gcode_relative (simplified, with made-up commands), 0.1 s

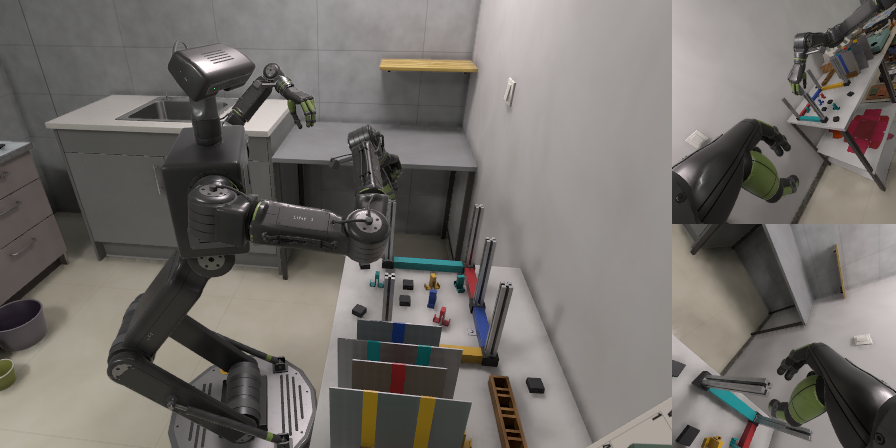R 498 53 258, 45 -15 -88, 27 96 -2, 37, tips 15 21 125, 24 73 125, 7 72 125, -10 41 65, -21 40 59. L 285 477 336, 22 -27 -94, -60 72 -35, 36, tips 15 -21 124, 24 -73 125, 6 -73 126, -10 -41 66, -22 -39 60. Base. Camera 182 -1022 793, 12 86 -50, 99 -14 0

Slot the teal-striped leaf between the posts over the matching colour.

T1 G91 G1 X0.0 Y-1.5 Z1.6 A0.0 B0.0 C0.0 S35.3
T1 M100 (thumb) -0.3 3.7 0.0
T1 M100 (index) 0.2 -2.9 0.0
T1 M100 (middle) 0.1 -2.8 -0.1
T1 M100 (ring) 0.0 -0.2 1.0
T2 G91 G1 X0.0 Y0.0 Z0.0 A0.0 B0.0 C0.0 S36.3
